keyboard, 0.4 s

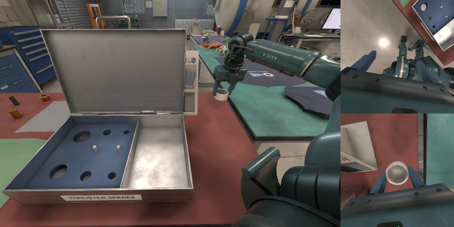R 231 299 551, -2 98 18, 99 0 10, 57. L -333 -21 -59, 0 100 0, 85 0 52, 110. Base. Head -32 37. Camera 421, 0 60 80, 100 0 0

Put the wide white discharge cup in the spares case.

R> a16 r9 s78 q2 x4
